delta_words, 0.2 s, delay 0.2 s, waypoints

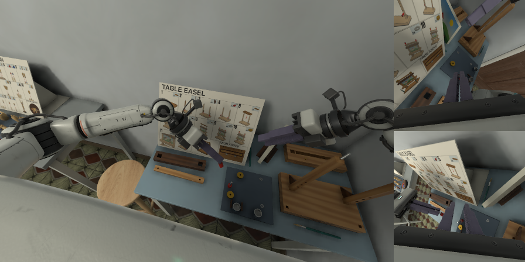R 235 427 286, -56 78 27, 80 59 -7, 27. L 76 483 246, 68 69 -25, 34 -60 -73, 5. Base. Head 14 53. Camera 1352, 0 80 61, 100 0 0

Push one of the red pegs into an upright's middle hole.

R left 48 up 15 near 4 tipaway 6 tipleft 7 L left 25 up 15 away 7 tipnear 8 ccw 2 tipright 4 close 5 B500500500 E499500
